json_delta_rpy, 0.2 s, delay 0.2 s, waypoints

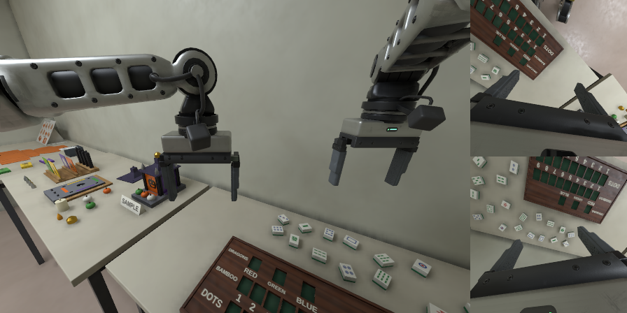R 423 -265 332, 0 0 -100, 0 100 0, 110. L 399 63 312, 0 0 -100, 0 100 0, 110. Base. Head 0 20. Camera 133 1 487, 94 0 -34, 0 -100 0

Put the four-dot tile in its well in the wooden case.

{"right": {"position": {"x": 0.4, "y": -0.7, "z": -0.2}, "rotation": {"roll": 0.0, "pitch": 0.1, "yaw": 0.0}}, "left": {"position": {"x": 0.2, "y": -0.4, "z": -0.1}}, "base": {"forward": 40.7, "left": -4.9, "turn_left": -13.4}}
